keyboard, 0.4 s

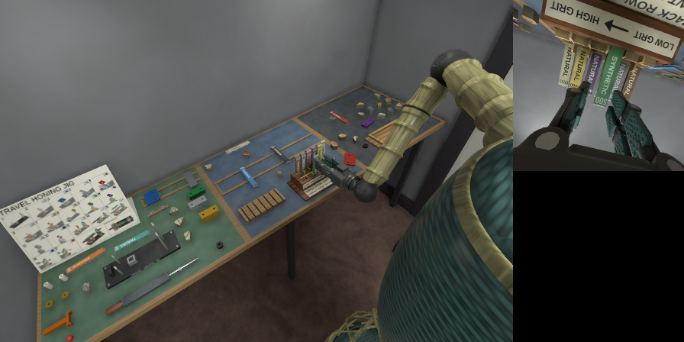R 200 801 819, -53 10 84, -85 0 -53, 38. Base. Camera 954, -8 71 70, 99 11 0

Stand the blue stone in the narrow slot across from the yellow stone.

> d19 r30 w53 k15 l10 x38
